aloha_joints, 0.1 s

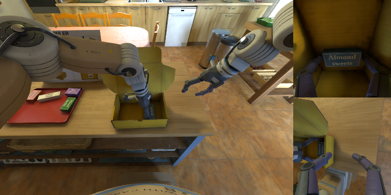R joints 119 44 -106 112 -61 12 -107, 437 -196 144, 24 34 -91, 4 -94 -34, 53, tips 0 -35 146, 0 34 147. L joints 105 -6 -116 75 -53 21 -1, 421 -13 21, 1 -22 -98, 100 5 0, 104, tips 0 61 146, 0 -60 147. Torso joints 465. Base. Head 0 48. Camera 104 -2 482, 67 0 -75, 0 -100 0
[1.834, -0.102, -2.033, 1.302, -0.917, 0.361, -0.016, 0.83, 0.000, 0.061, 0.146, 0.000, -0.060, 0.147, 2.072, 0.761, -1.851, 1.951, -1.059, 0.213, -1.869, 0.42, 0.000, -0.035, 0.146, 0.000, 0.034, 0.147, 0.465, 0.000, 0.000, 0.000, 0.000, 0.839]

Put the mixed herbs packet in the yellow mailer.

[1.927, -0.084, -1.989, 1.334, -0.962, 0.427, 0.005, 0.83, 0.000, 0.061, 0.146, 0.000, -0.061, 0.146, 2.073, 0.761, -1.850, 1.952, -1.060, 0.213, -1.868, 0.42, 0.000, -0.035, 0.146, 0.000, 0.035, 0.147, 0.465, 0.000, 0.000, 0.000, 0.000, 0.838]
